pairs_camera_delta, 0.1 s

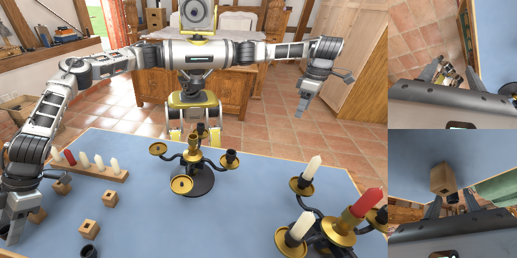R -435 240 423, -34 94 10, 82 35 -45, 50. L 391 -69 653, -1 81 59, -67 43 -60, 67. Base. Camera 488, 1 -81 -59

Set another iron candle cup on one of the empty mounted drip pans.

R: position x=-1 y=+0 z=+0 grip=-40 | L: position x=+0 y=+0 z=+0 | base forward=+0 left=+0 turn_left=+0.0
